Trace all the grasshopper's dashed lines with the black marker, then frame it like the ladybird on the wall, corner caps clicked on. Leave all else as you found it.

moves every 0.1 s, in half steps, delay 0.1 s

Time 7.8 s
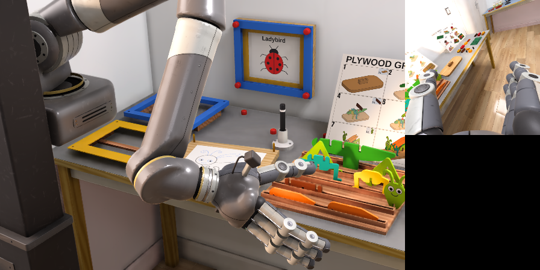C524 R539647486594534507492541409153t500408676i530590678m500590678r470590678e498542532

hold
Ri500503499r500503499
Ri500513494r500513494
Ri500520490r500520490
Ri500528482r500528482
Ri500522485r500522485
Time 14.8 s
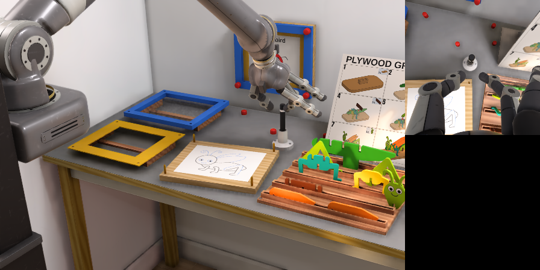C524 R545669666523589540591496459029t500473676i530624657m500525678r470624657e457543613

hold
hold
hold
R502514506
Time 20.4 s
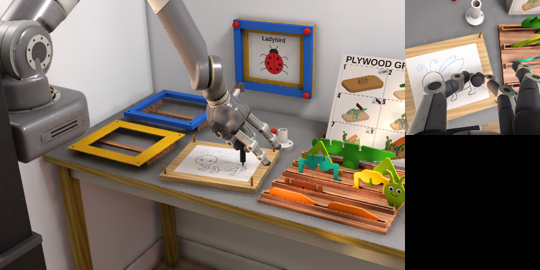C524 R517686637531589533578495438009t500483675i530594676m500515677r470594676e446538618

R495500484
R497500484
R497502486
R495502486
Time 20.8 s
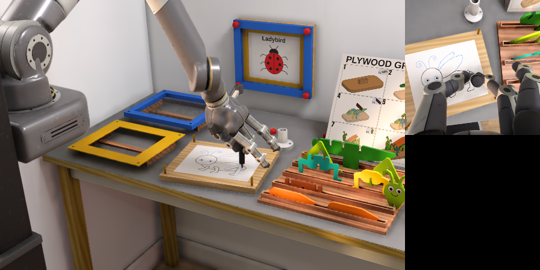C524 R516686634531589533578495438009t500483675i530594676m500515677r470594676e446538618

R495500484
R495500486
R495502486
R493500487
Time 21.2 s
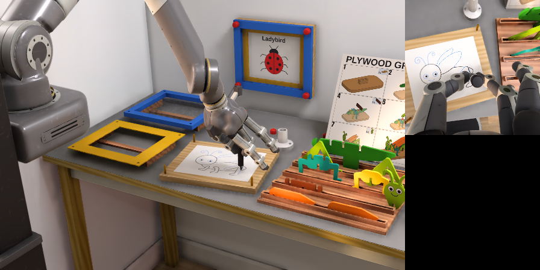C524 R515686631531589533578495438009t500483675i530594676m500515677r470594676e446538618

R493500487
R495502486
R495502486
R495500486
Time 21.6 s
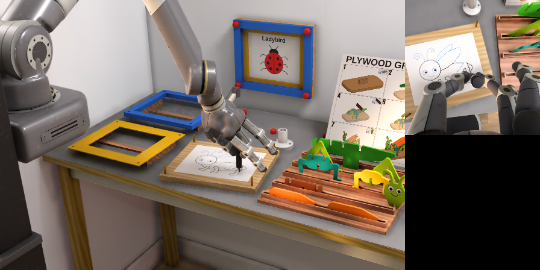C524 R513686628532589533578495438009t500483675i530594676m500515677r470594676e445538618

R495500486
R495502486e504498498
R495502488e504498498
R495500490
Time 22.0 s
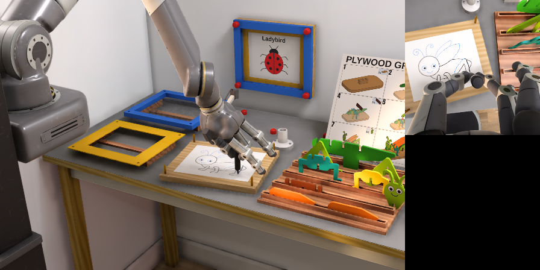C524 R512686625532589533578495438009t500483675i530594676m500515677r470594676e445538618

R496500494
R498500496
R498496498
R498492500
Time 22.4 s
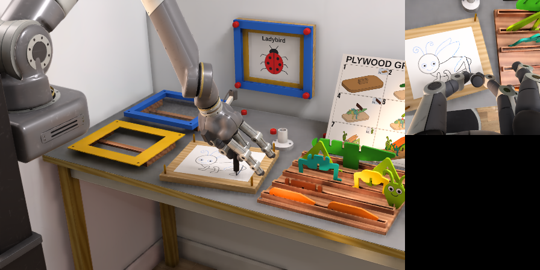C524 R511686624531589533578495438009t500483675i530594676m500515677r470594676e445537618

R491490511
R480490524
R473496534
R471502537
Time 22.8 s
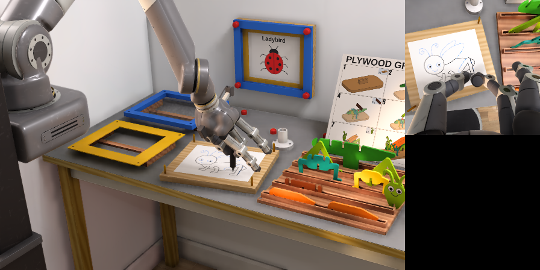C524 R508684627531589533578495438009t500483675i530594676m500515677r470594676e443536618

R476506528
R484506521
R491506511
R498508502
